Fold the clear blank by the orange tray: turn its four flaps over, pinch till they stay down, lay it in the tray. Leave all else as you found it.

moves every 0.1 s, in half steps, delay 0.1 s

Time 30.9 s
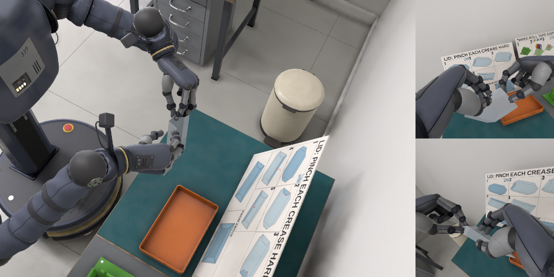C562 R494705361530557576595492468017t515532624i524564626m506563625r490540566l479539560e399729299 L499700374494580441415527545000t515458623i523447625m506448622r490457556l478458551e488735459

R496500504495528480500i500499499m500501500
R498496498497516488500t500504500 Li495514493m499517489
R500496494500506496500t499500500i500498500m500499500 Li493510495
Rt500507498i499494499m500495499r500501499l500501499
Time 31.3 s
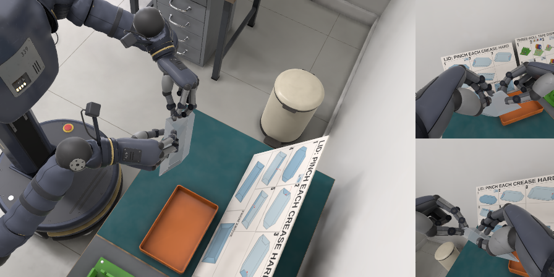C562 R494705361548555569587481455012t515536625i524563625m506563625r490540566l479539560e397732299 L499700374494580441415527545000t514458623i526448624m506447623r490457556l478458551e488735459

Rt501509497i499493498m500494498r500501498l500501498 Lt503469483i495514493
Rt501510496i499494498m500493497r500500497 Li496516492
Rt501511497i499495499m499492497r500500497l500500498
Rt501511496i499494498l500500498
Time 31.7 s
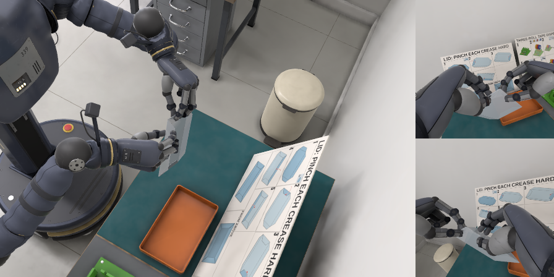C562 R494705361548554569587481454008t515537624i524560625m507562626r490540564l479540558e397732299 L499700374494580441415527545000t514458623i525448624m506447623r490457556l478458551e488735459

Rt501512496m499491496r500501498 Li494513494m499518488
hold
Rt502513496i499495499m500490495l500500499
Li495515493
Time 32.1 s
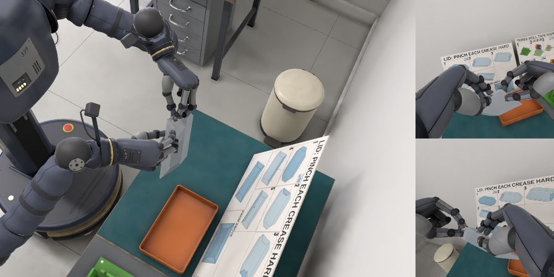C562 R494704361548554569587481454006t515539623i524559625m506561626r490541562l479540556e397732299 L499700373494580441415527545000t515458623i524447625m506447623r490457556l478458551e488735459

Rt502514495i499493498m499488494r500500499
Lt503470484i496517492
Rt501515494i499492497m499486493l500501499
Rt502516493i498491497m499486492r500500499
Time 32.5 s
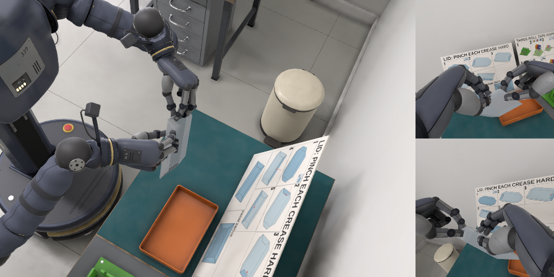C562 R494704361548554569587481454005t515540623i524559625m506562627r490541561l478540555e397732300 L499700373494580440415527545000t514458623i522447625m506447623r490457556l478458551e488735459

Li495515493
Rt503517493m499485492
Ri499491496m499484491r500501499l501500499
Rt503517493i499490496m499484491
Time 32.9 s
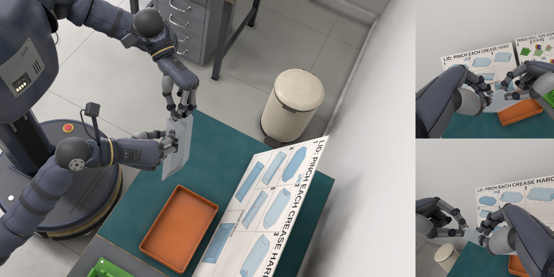C562 R494704361548554569587481454001t515543622i523557625m506560626r490541560l478541554e397732300 L499701373494580440415527545000t515458623i525448625m506447623r490457556l478458551e488735459

R500498498500500500500t502517493i499492497
Rt503519491
Rt503520491i498492497m500488494r499500499
Rt503521490i498491496m500487493l500500499
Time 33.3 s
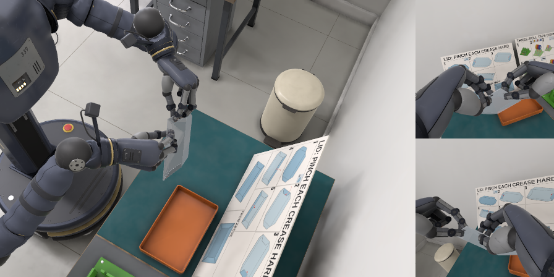C562 R494704361548554569587481455000t515543622i523555624m505556624r490542559l479541554e397732300 L499700373494580440415527545000t515458623i525448625m506448623r490457556l478458551e488735459

Rt503522490i498490496m500486493
Rt503523489i498489496m501486492
Rt503524488m501485492r500501499
Rt503523488m500486492
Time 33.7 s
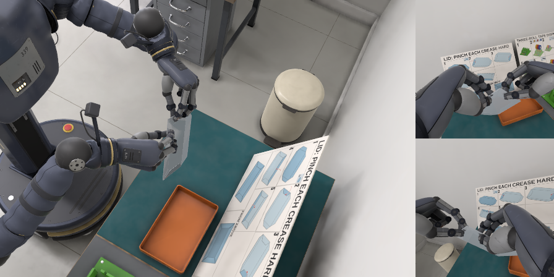C562 R494704361548554569587481455000t515544622i523555624m506556624r490542558l478541553e397732300 L499700373494580440415527545000t515458623i525448625m506448622r490457556l478458551e488735459

Rt501511496i499495498m497493496
Rt499500500i500501500m497500500r500499501
Rt499498500i500502500m497502500
R500500498t500498500i500503500m499503500
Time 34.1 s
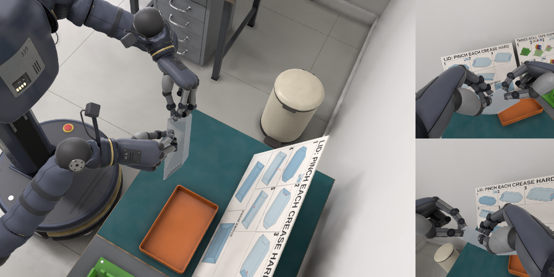C562 R494704361548554569587481454000t515542623i524555625m506557624r490542558l478541553e397732299 L499700374494580440415527545000t515459623i525448625m506448622r490457556l478458551e488735459

Rt500499499
Ri500501500m499501500 Lt503469483i494516492
Rm499499500
Ri500499500
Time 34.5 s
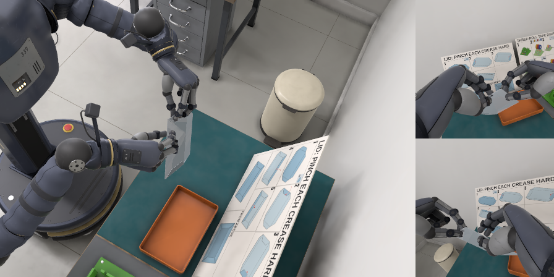C562 R494704361548554569587481454004t515539623i524558625m505559624r490541559l478541553e397732299 L499700374494580441415527545000t515459623i526448625m506448622r490457556l478458551e488735459

hold
Rt500502500
R500498500498498498500
R500498498496496494500t500502499
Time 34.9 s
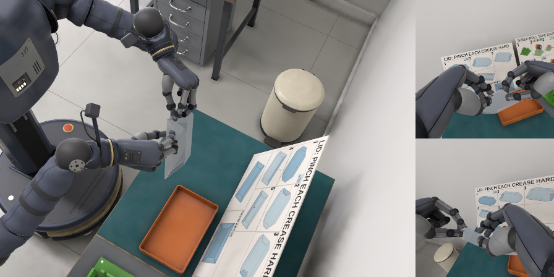C562 R494704361548554569587481455003t515539623i524557625m505558624r490541559l478541553e397732299 L499700374494580441415527545000t515459623i526448624m506448622r490457556l478458551e488735459

R500498496496496492500t500502499
R502498494496496494500
R502498496498496496500t500503499
R500498498
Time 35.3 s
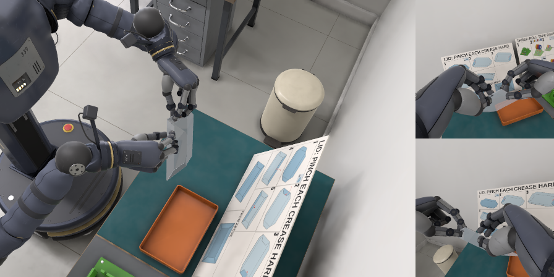C562 R494704360548554569587475458003t515539623i524557625m505558624r490541559l478541553e396732299 L499700374494580441415527545000t515459623i526448625m506448622r490457556l478458551e488735459

hold
Rt500496501i500501501m502501501r500499505l500499504
Rt500495502i500498501m502497501r500499507l500498507
Ri500497501 Lt504469483i493516491m499518487
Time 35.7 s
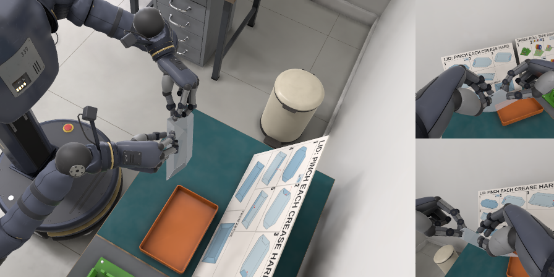C562 R494704360548554569587475459006t515537623i524557625m506558625r490540562l478540555e396732299 L499700374494580441415527545000t515459623i526449624m506448622r490457556l478458551e488735459

R500500500i500495500m500495500r500500503
Ri500495500m500495500
Rt501508498i499496498m500497498
Rt502522492i497490495m499492495r500500498l501501498
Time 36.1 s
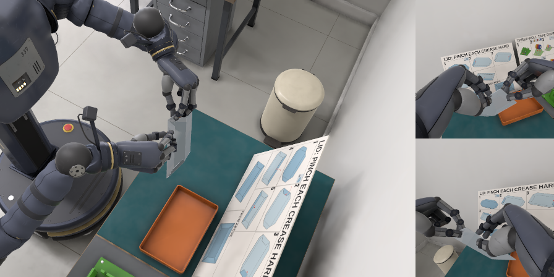C562 R494704360548554569587475458003t515534624i524552626m507552625r490540566l478539560e396732299 L499700374494580441415527545000t515459623i523448624m505448622r490457556l478458551e488735459

Rt504533484i496485492m498487491r500500497
Rt504529485i496485493m499488493r500500497l501501497
Rt503521490i497489495m498491495r500500497
Rt502516493i496491496m499493497r500500497l500500498 Li497518491m499517489
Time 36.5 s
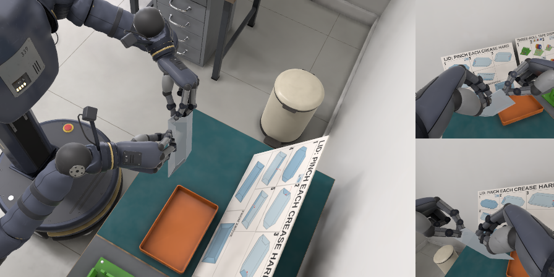C562 R494704360548554569587475458000t516550620i525548624m504546621r490540563l479540557e396732299 L499700374494580441415527545000t515459623i522448624m505449622r490457556l478458551e488735460

Rt502508497i496494498m501497500r500500497l500500498
Rt503509496i497491497m501497499r500501498l500500498
Rt501507497i497492497m500497499l500501498
Rt501503499i498493497m500499500l500501499
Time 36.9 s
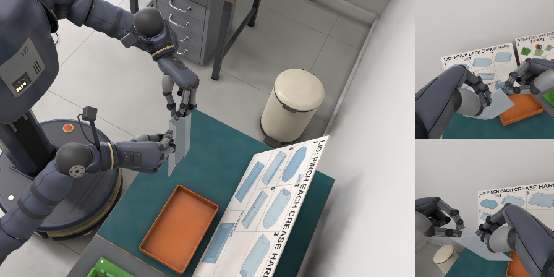C562 R494704360548554569587475458000t515550620i524551625m505546622r490541560l479540554e396732299 L499700374494580441415527545000t515459623i521447624m506449622r490457556l478458551e488735460

Rt500498501i499496498m501502501l500500501
Rt500496502i499497499m501503502r500500502
Rl501499502
R500500500r500500502 L500500500
Rt499493502i499499499m501505502r500500502l500500502
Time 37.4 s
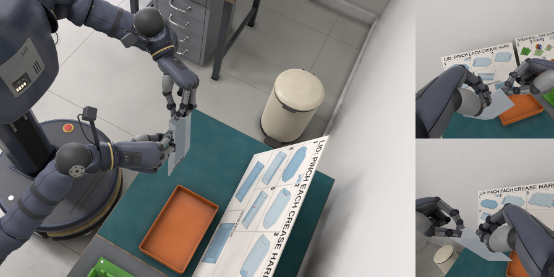C562 R494704360548554569587475458000t516549621i525551626m506547623r490541561l478540555e396732299 L499700374494580441415527545000t515459623i521447624m506449622r490457556l478458551e488735460

Rt499488503i500506500m501511502r500500502l500500502
Rt499483503i499510500m501515502r500499503l500499503
Ri500510501r500499503
Rt499486503i499505500m500508502r500500502
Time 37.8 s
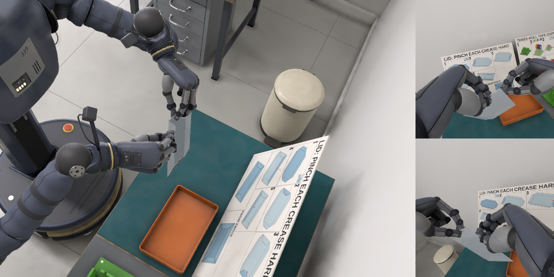C562 R494704360548554569587475458000t516544622i524557626m506554623r490541564l479539558e395732299 L499700374494580441415527545000t514459623i521448624m506449622r490457556l478458551e488735460

Rt499491502r500500501
Rt500498500
hold
Rt500501500
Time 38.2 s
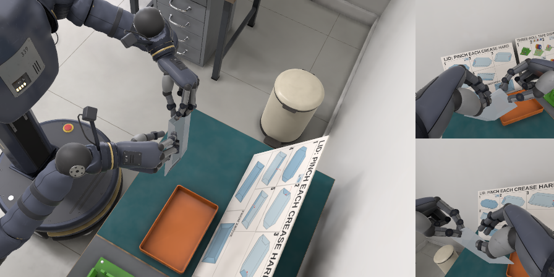C562 R494704360548554569587475459016t515531624i523562626m506562625r490540566l479539559e396732299 L499700374494580441415527545000t515459623i521448624m506449622r490457556l478458551e488735460

hold
R502502502504498500500
R504506504510494498500 Lt503469483m499516489
R504508504512492497500
R504508504512492497500
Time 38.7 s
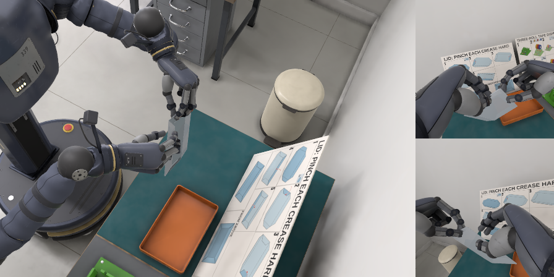C562 R495705361547550573588476460016t515531625i523562626m506562625r490540566l479539559e395733299 L499700374494580441415527545000t514459623i521448624m505449622r490457556l478458551e488735460

R504508504512494497500
R504506504510494496500
R502504502506496498500
hold
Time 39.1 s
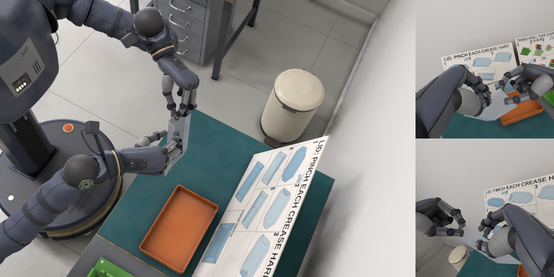C562 R496706361544543579590477463016t515531625i523562626m506562625r490540566l479539559e394737300 L499700374494580441415527545000t514459623i521448624m505449622r490457556l478458551e488735460

hold
Rt500505500i500495500m500496500
Ri500494500m500495500
Rt500506500i500494500m500495500
Rt500505500i500494500m500495500
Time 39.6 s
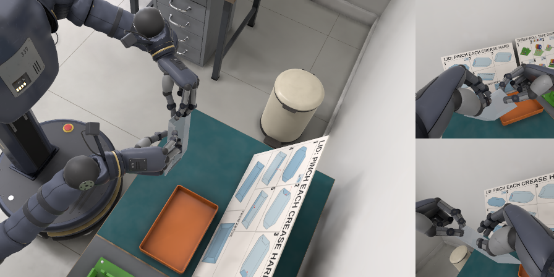C562 R495706361544543579590477463006t515536625i524557626m506558626r490540566l479539559e394737300 L499700374494580441415527545000t514459623i521448624m505449622r490457556l478458551e488735460

Rt500505500i500494500m500495500
Rt500500499i500499499m500494499
Rt501509497i499494498m500497498
Rt503525489i497488494m499491494r500500497l500501498
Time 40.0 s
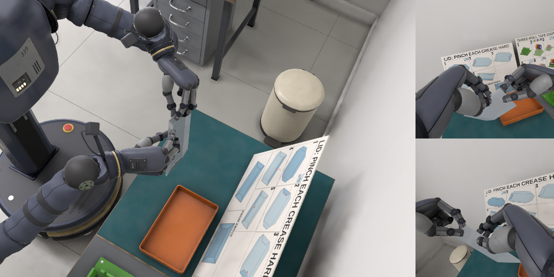C562 R495706361544543579590477463000t515538624i524553626m506552625r490540566l479539559e394737300 L499700374494580441415527545000t514459623i521448624m505449622r490457556l478458551e488735460

Rt505537480i495482491m498486490l501500497
Rt505538478i495481490m498484490r500500497l501501497
Ri494481490m498484490r500500497l501501498
Rr500500497l501501498
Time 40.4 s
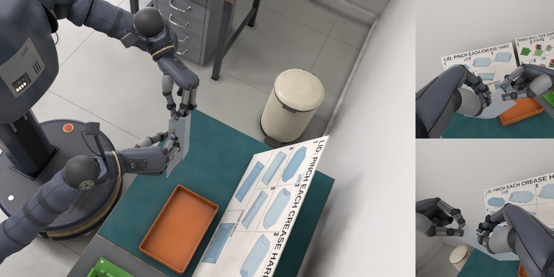C562 R495706362544543579590477463000t515541624i524552625m507552624r490540562l479540556e394737300 L499700374494580441415527545000t514459623i521447625m505449622r490457556l478458551e488735460

Rr500500497l500500498
Ri495480490r500500497l500500498
hold
Rr500501498l500501498 Lt502469483i498517491
hold
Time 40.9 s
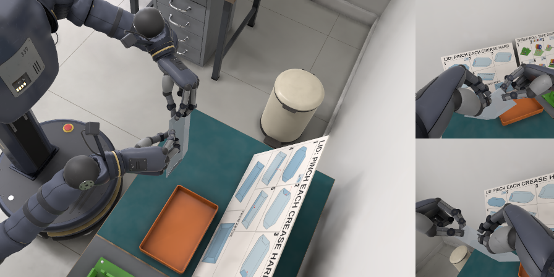C562 R495706362544543579590477462000t515541623i524552625m506552624r491540558l479540553e394737300 L499701374494580441415527545000t514459623i522447625m505449622r490457556l478458551e488735460

Li497516492
Ri495481490r499501499l500501499 Li495513494
Lt501475488i496509496m500512492
Lt500491497i498503499m500504498
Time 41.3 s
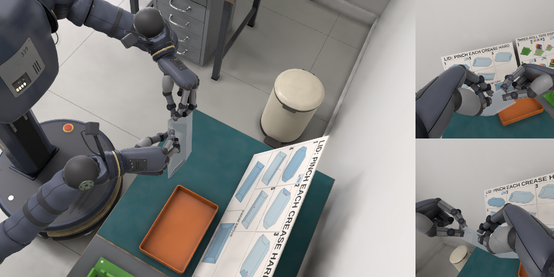C562 R495706361544543579590477462000t515541624i523551625m506552624r490541557l478542552e394737300 L499701374494580441415527545000t515459623i525448624m505449622r490457556l478458551e488735460

Rr500501499 Lt500501500i501500500m500499500
Lt500502500i501498500m500498500
Lt500503500i501497500m500497500
Lt500503499i501496499m500496500
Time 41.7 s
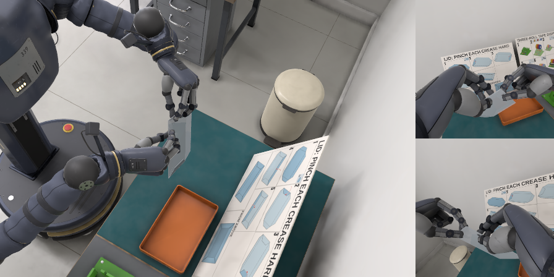C562 R495706361544543579590477463000t515541624i523551625m506552624r490542556l478542551e394737300 L499700374494580441415527545001t515462624i526446625m505447622r490457556l478458551e488735460

Lt500505500i499493500m501494502r500500503l500502504
Lr500501503l500501503
Lt500503501i498496501m501496502r500502507l501502506
Lt500502501m501497502r500501504l501500503
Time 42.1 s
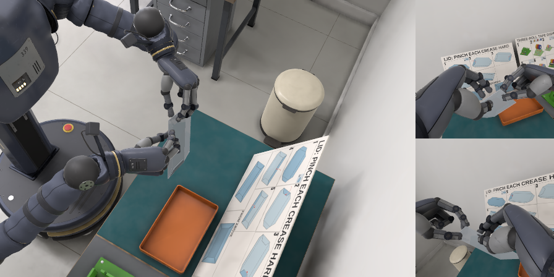C562 R495706361544543579590477463000t515541624i523551625m506552624r490542556l478542551e394737300 L499700374494580441415527545013t515467624i525439625m506440624r490459560l478460555e488735460

L500498502i499499500l500500503
L498486508i499500500r500500502l500500502
L499474518m500499500
R498500498504498500500 L505478534492504508500r500500502
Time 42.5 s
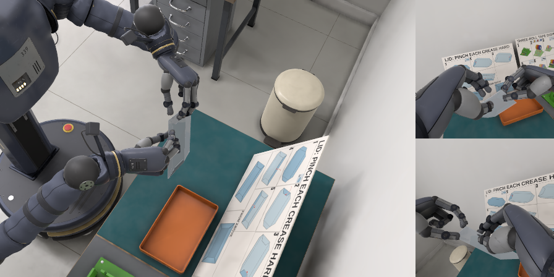C562 R496706361544543579590477463000t515541624i523551625m506552624r490542556l478542551e394737300 L499698375494580441415527545015t515469624i524438625m506439625r490459563l478460558e488734460

R498500494510498498500 L512488546483510517500r500500502l501500501
R500504490518496497500 L516496549481512523500
R499506486526492499500 L516500545483510527500
R497508480532492497500 L514500537485510529500
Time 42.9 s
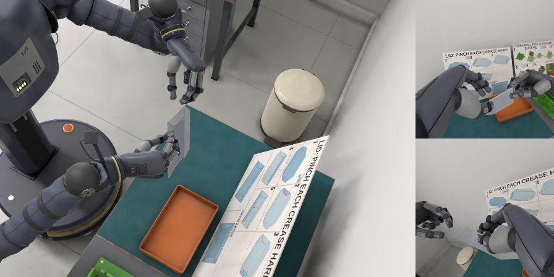C562 R495706360542534584591480463000t515541624i523551625m506552624r490542556l478542551e392739300 L501696384479571433415521548016t515469624i524438625m506438625r490459565l479461559e487738465

R497508480532492497500 L509500532485510529500
R499510482532492497500 L505504524485512529500r500501501
R499510486532492497500 L505508518485514529500
R499510486530492497500 L502516508485514527500
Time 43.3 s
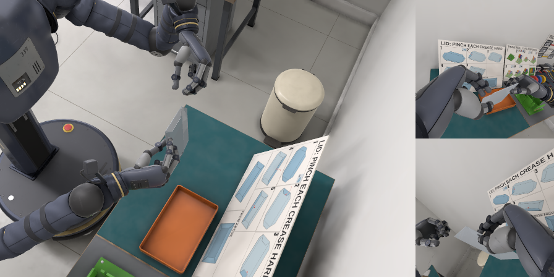C562 R494707356536508593593487465000t515541624i523551625m506552624r490542556l478542551e386747303 L502696391456554428417506555016t515469624i524438625m506438625r490460566l479460559e483744469

R499512486530492497500t506537478m499485491r500501499 L500524498487516527500
R499512486532492497500 L498528494487518527500
R501514488532492497500 L496530494489518524500
R502514490530492497500 L496530492491520522500
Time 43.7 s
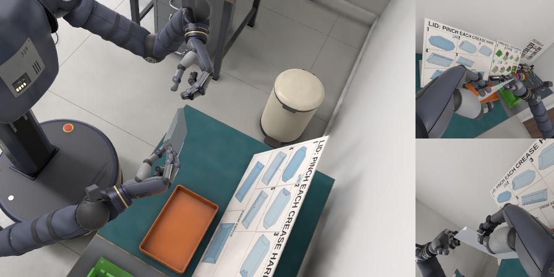C562 R494709353531488594594492468000t515541623i524551625m507552624r490543556l478542551e385753308 L501700391440538430423497564016t515469624i524438625m506438625r490460566l479460559e480750467

R500512492526494497500 L497528488495522520500
R500508494520496497500 L497520488499520514500
R500504496512496497500 L498512492500514510500
R500502500506498500500
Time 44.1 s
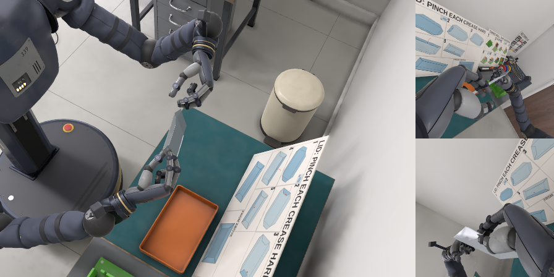C562 R494711351526470592596496471000t515542623i524551625m507552624r490543556l478542551e386762318 L500705389425526440435489576016t515469624i524438625m506438625r490460566l479460559e477753464

L500502500
hold
hold
L506504490498506496500
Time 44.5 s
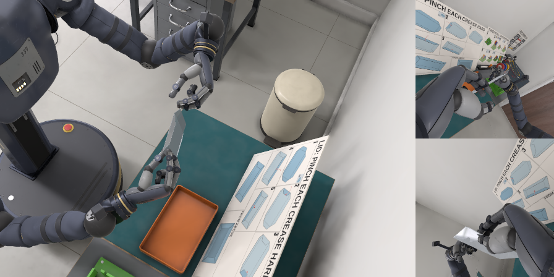C562 R494711351526469592596496471000t515542623i524551625m507552624r490543556l478542551e386763319 L500706389424526440436488576016t515469624i524438625m506438625r490460566l479460559e477753463

L509508480496512494500
L505508478
L499506482
L503502488500504500500
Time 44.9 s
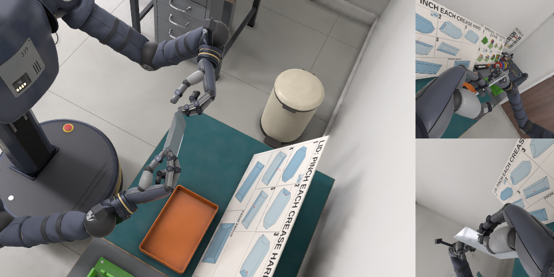C562 R494711351526469592596496471000t515542623i524551625m507552624r490543556l478542551e386762319 L501707385422527444440491579016t515469624i524438625m506438625r490460566l479460559e478752461

L512498489500508502500
R500500500 L515500487502512504500
L515502483504516504500
L513502481502516504500m500497501
